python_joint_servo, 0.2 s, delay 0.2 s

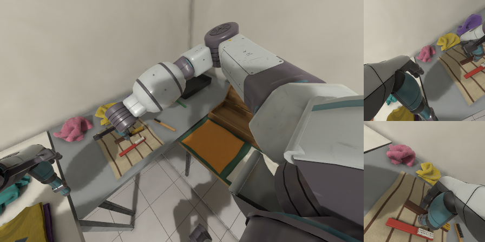R joints 119 44 -114 123 40 -73 101, 659 -109 880, 1 0 -100, 99 -12 1, 17, tips 21 38 153, 30 75 154, 6 75 155. L joints 82 50 -57 140 43 -101 72, 561 128 1006, 1 0 -100, -100 0 -1, 119, tips 22 14 152, 30 -130 154, 6 -130 154. Torso joints 451. Base. Head -45 48. Camera 186 -55 1405, 47 -47 -74, -71 -71 0
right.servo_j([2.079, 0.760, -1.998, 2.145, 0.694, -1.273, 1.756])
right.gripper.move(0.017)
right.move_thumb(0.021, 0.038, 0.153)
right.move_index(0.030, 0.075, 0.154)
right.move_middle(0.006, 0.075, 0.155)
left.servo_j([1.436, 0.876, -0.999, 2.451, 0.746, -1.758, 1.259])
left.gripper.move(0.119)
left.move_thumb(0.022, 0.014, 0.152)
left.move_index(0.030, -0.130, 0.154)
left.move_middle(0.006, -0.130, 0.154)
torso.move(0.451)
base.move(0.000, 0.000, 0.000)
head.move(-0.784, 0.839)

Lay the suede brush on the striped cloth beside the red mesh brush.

right.servo_j([2.037, 0.738, -2.027, 2.137, 0.621, -1.201, 1.725])
right.gripper.move(0.003)
right.move_thumb(0.021, 0.048, 0.151)
right.move_index(0.030, 0.070, 0.153)
right.move_middle(0.006, 0.071, 0.153)
left.servo_j([1.433, 0.877, -1.000, 2.450, 0.744, -1.754, 1.259])
torso.move(0.452)
